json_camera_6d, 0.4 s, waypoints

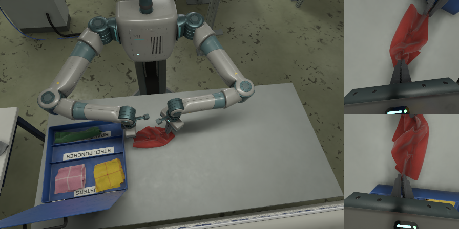R -213 108 1180, -5 41 91, 11 91 -40, 6. L -24 92 1192, -16 49 86, -66 -70 28, 2. Base. Camera 2045, 4 -45 -89
{"right": {"position": [-0.213, 0.108, 1.180], "rotation": [0.993, -0.081, 0.085, 0.108, 0.909, -0.401], "gripper": 0.006}, "left": {"position": [-0.024, 0.092, 1.192], "rotation": [-0.735, 0.522, -0.432, -0.659, -0.700, 0.276], "gripper": 0.002}, "base": [0.000, 0.000, 0.000]}

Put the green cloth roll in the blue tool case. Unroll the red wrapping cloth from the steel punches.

{"right": {"position": [-0.212, 0.115, 1.147], "rotation": [0.993, -0.081, 0.088, 0.108, 0.923, -0.369], "gripper": 0.007}, "left": {"position": [-0.004, 0.095, 1.164], "rotation": [-0.863, 0.384, -0.330, -0.480, -0.826, 0.296], "gripper": 0.000}, "base": [0.000, 0.000, 0.000]}
